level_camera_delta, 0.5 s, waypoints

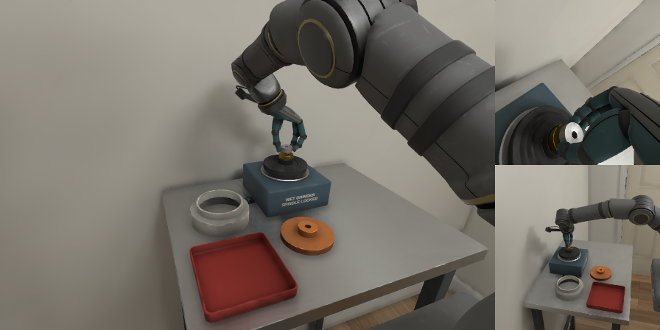R 99 237 645, 0 100 0, 92 0 40, 24, tips 13 21 104, 17 57 105, 3 58 104. Base. Camera 374, 1 41 91, 100 -2 0

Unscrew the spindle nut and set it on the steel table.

R501501498500356500483t500516496i500492498m500495499 B500500500
